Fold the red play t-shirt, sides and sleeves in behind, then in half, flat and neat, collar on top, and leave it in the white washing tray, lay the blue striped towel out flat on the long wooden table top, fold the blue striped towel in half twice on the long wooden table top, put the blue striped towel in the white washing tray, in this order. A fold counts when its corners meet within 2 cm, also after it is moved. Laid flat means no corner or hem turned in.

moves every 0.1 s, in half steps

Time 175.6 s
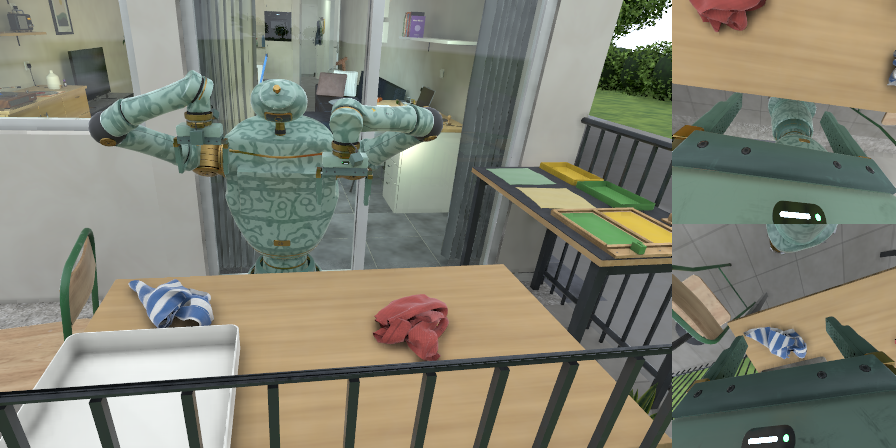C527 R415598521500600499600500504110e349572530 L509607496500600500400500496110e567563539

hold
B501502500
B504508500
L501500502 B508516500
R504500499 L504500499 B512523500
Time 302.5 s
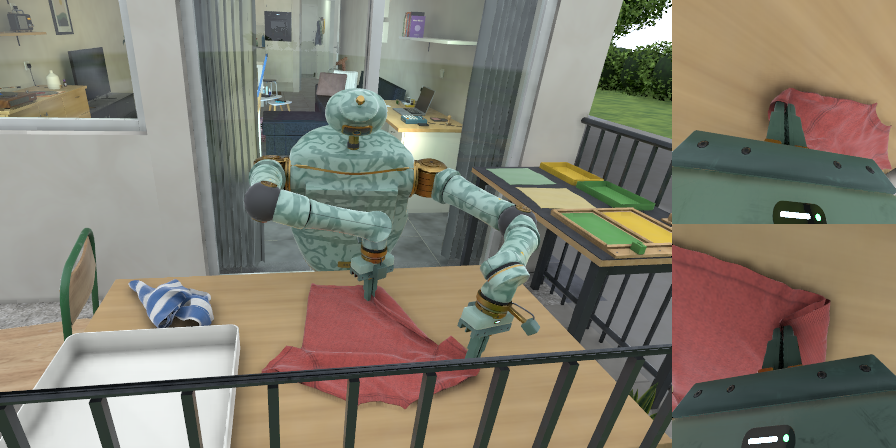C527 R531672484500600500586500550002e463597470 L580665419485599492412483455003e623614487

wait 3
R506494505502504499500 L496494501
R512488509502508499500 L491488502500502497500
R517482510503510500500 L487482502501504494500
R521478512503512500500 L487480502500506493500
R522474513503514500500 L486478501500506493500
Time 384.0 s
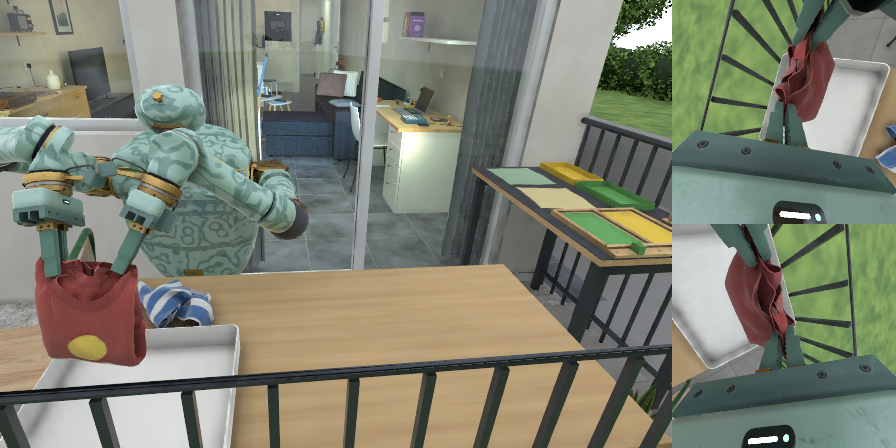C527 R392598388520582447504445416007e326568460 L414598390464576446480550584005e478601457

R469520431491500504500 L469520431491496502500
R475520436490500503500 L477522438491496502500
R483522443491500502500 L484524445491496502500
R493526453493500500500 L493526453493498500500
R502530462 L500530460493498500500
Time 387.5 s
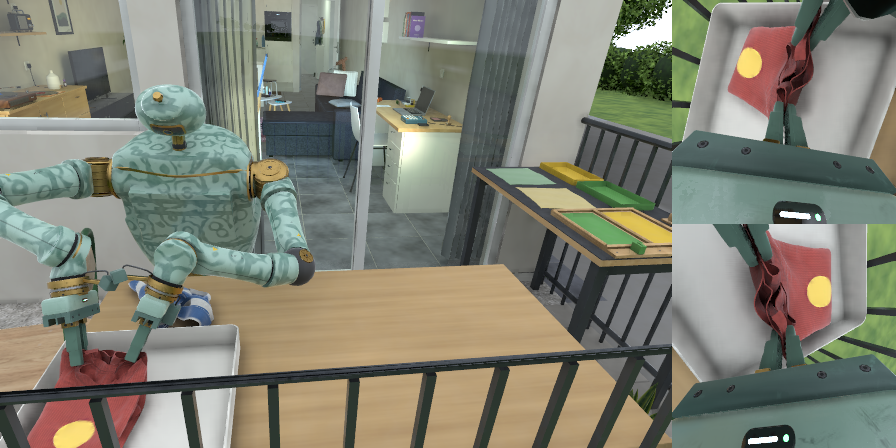C527 R385653399519588456506454412007e311593455 L406654402463581455480541589005e482637464

R498532524508498501500 L497530522507502500500
R497528520508500501500 L498528521510502500500
R500526517508500501500 L499526518510502500500
R499526516508500501500 L499526516508502501500
R498522514507498500500 L498524514507502500500
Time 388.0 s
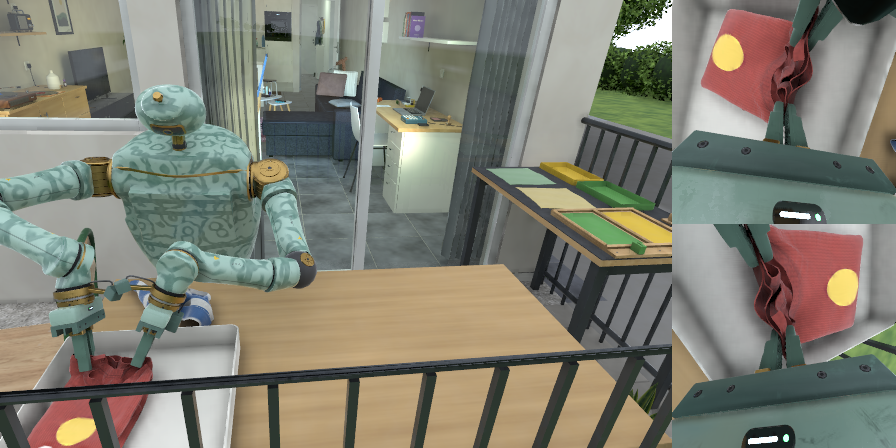C527 R384661404518591462507461408007e311596455 L406662406462584462482534592005e483640466

R498520514507498500500 L499520513507502500500
R498516511507500500500 L498516511
R499512508506500501500 L500512507506500501500
R501506504
L500500503
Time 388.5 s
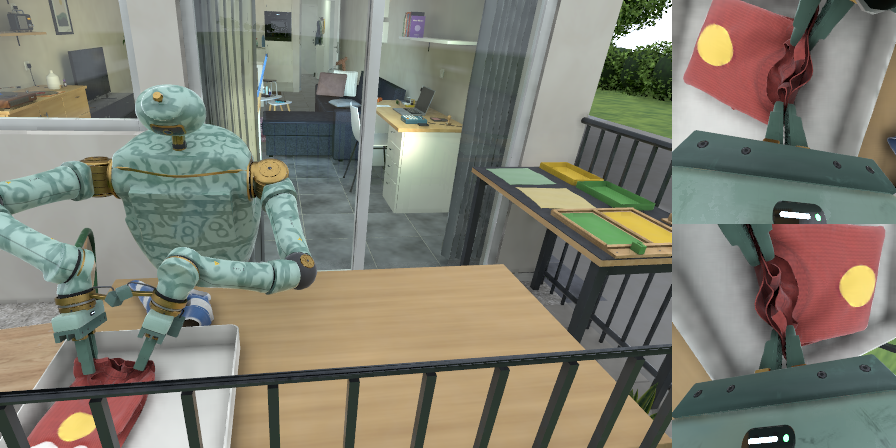C527 R384665406518592467508465407007e310599455 L406665408461586465482530594005e483641467

hold
hold
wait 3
L498498501500500500510
R500498503500500500505 L500498503500500500505
R499498506503500500511 L499500506502502499507
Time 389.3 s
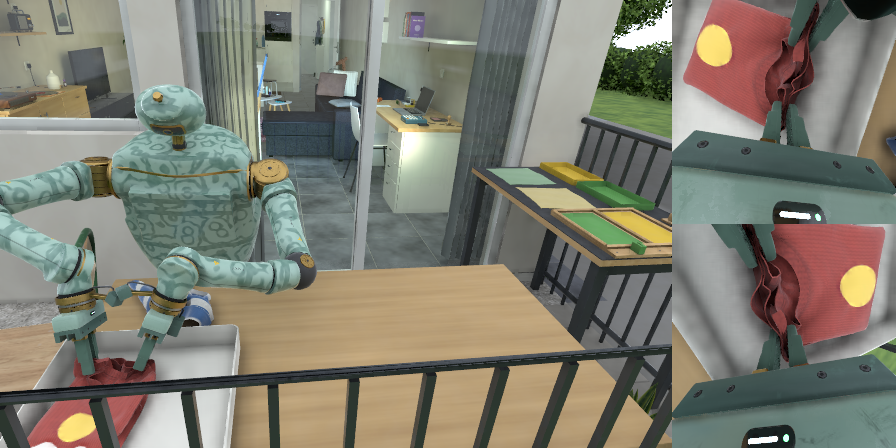C527 R384664406518593467508465407018e310599455 L405665408462586466483530594009e483641467

R499500508 L500500507
R499500508504500499509 L499500508503500500509
R499500508504500499500 L499500508506500501500
R499500508504500499509 L499500508504500499508
R499500508 L499500508503502500500
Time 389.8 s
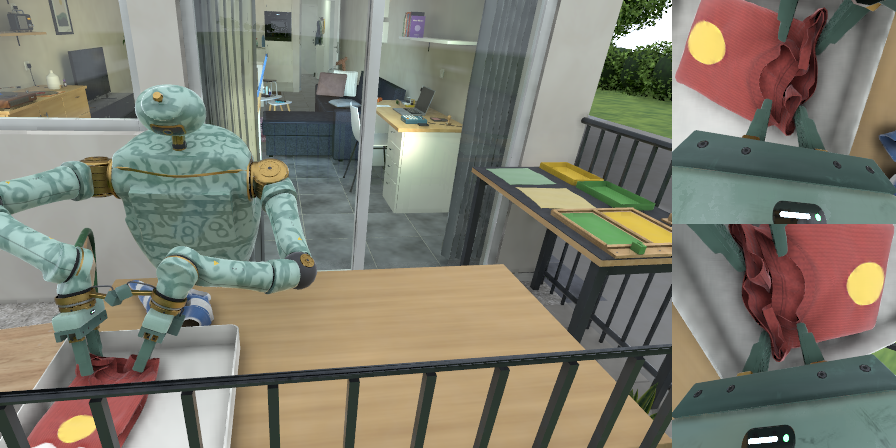C527 R384665408519594470508469405036e310599455 L405665410462587469483527595034e483641466

R500498510503500500500 L500500510503502500500
R500496510503498500500 L502496509503500500500
R499492508503498500500 L503492510503500500503
R496486508503500500500 L503486510
R497480510503500500503 L505482511502500499500
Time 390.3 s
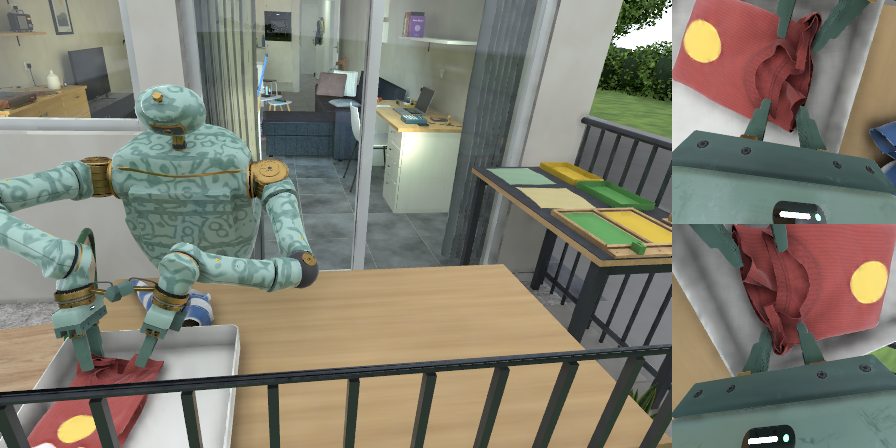C527 R383663410518594473508471405036e309598455 L406664413461587471484525596037e484640467

R495476511 L508476511503500500500
R494472509 L510472510503500500503
R494470505503500500500 L510472507
R492470503504500499503 L512470506503502500503
R491466502506500501500 L515464504504502499500
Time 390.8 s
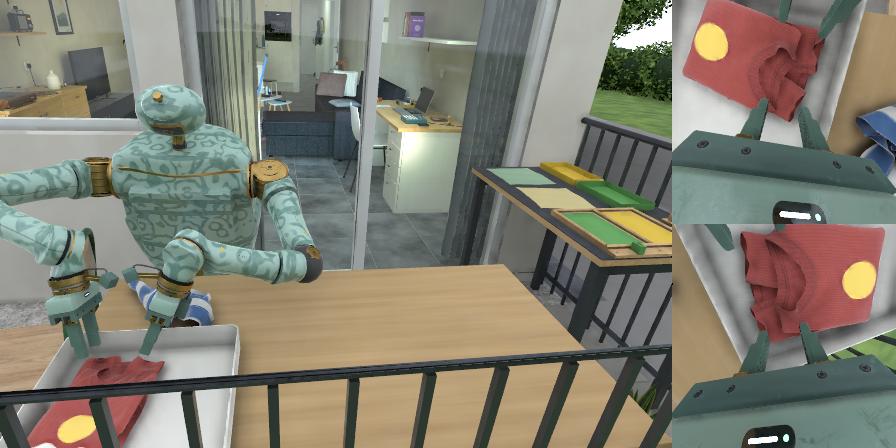C527 R381656411519595475509473404042e307594457 L409656415461588473485522596043e487635466

R488458501507500502500 L520458503506502498500
R487450499507500502500 L525450504509500496500
R484446499510500503505 L528444504511500495505
R483446500510500503500 L528444504510502493500
R483448500510500503503 L528446504510502493500
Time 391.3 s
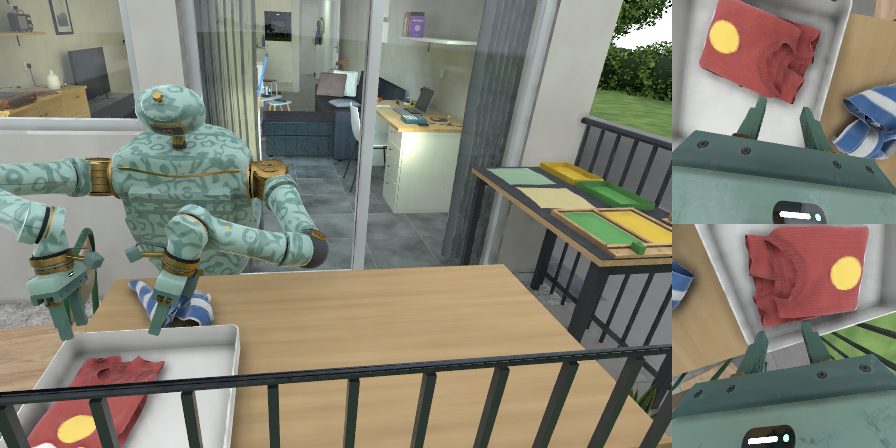C527 R378644411516597482509480402047e307587458 L415644415464591480486516598048e490623463

R484456499508500504500 L525454504509500496500
R489466498507500502500 L520464503508500497500
R494482499 L511480502
L501492502500502500503e496502498
R498498501
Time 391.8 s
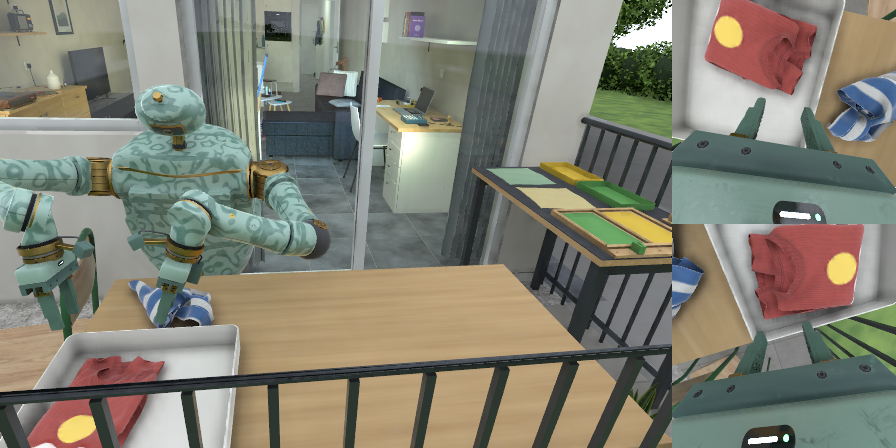C527 R375637411515598487510485402050e308583459 L419637416466593485487511599051e491616462

L500500503500500500500
hold
hold
hold
R508506501498500501497 L512498499
R518512501497500502500 L524496499500502503500
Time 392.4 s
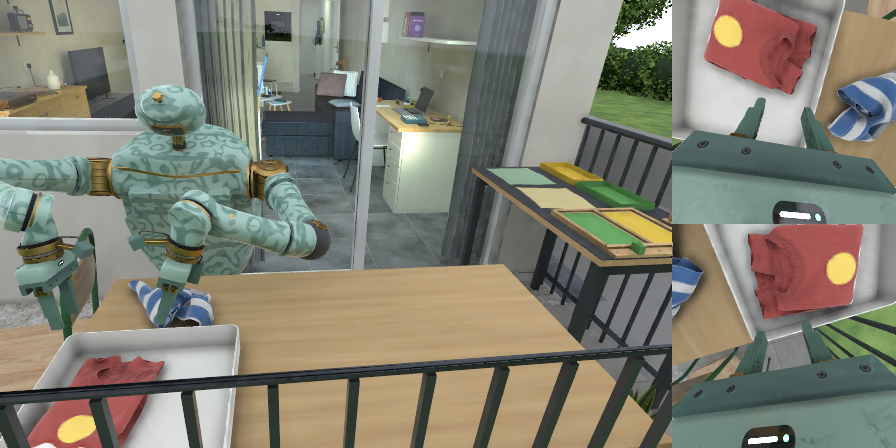C527 R376637411515598486510485402047e308583459 L420637416466593485487511599051e492617462

R526518501497502502500 L537494500499504506500
R528520501494502502497 L544492500498504507500
R530524500494504502500 L549492499498504507500
R534526502494504502500 L552492499498504507500
R534528500492502503500 L553492498498504507500
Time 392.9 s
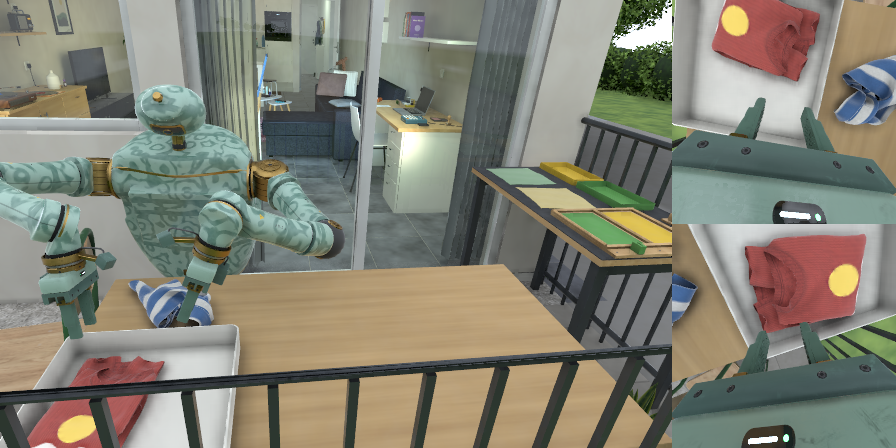C527 R384643411512598481507480402044e314585456 L432635415460590485490512599051e501619467

R533528501492502503496 L553492498498504507500
R528528501494502502500 L549492499499504506500
R523528501494502502500 L544492500499502506500
R520530500494502502500 L536494501499502506500
R516532498494500502500 L527496500
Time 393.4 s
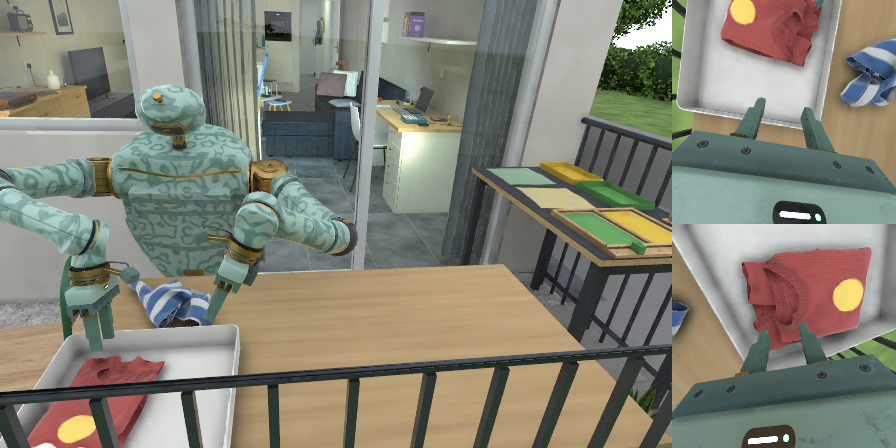C527 R391651410509597476506475403040e321588453 L444633415454588485492513599051e508620473

R515534497494500502500 L514498499
R515534494495500504500
R514534495497500502500
R512532496497500502500 L501498502
R506528495496500501500
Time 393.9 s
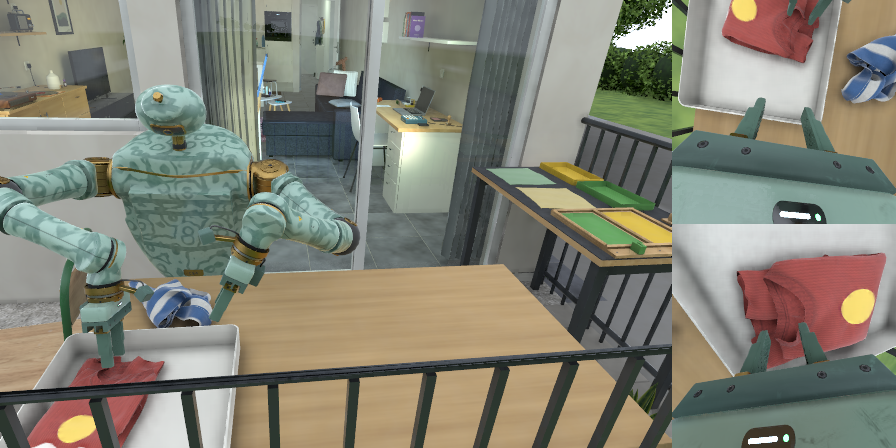C527 R395661409507596472507472404040e326593451 L446633414454588485492513599051e509620474

R505524496
R502520499
R500516500
R500514500
R500512500
